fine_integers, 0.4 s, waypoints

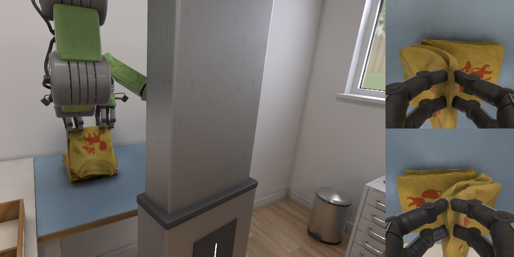R 485 -10 996, 2 7 -100, -100 8 -1, 0, tips 18 -8 143, 18 8 143, -18 9 143, -18 -8 143. L 495 104 995, 1 -7 -100, 100 -8 2, 3, tips 18 10 144, 18 -9 143, -18 -9 143, -18 9 144. Base. Camera -467 356 1282, 72 -64 -27, -65 -76 7
48532,-1044,99560,-20875,22645,562,5,1841,-837,14341,1842,768,14251,-1842,893,14290,-1842,-842,14279,49464,10377,99504,22605,20920,-658,289,1816,965,14391,1842,-924,14299,-1842,-901,14341,-1842,937,14354,0,0,0

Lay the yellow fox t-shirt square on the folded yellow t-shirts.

51421,-1163,97021,-20946,22717,769,0,1836,1845,12634,1842,-2742,11789,-1842,-2728,11731,-1842,2817,11660,52338,10258,97039,22685,20998,-809,0,1839,-1794,12670,1842,2797,11737,-1842,2829,11662,-1842,-2863,11620,-1,7,1
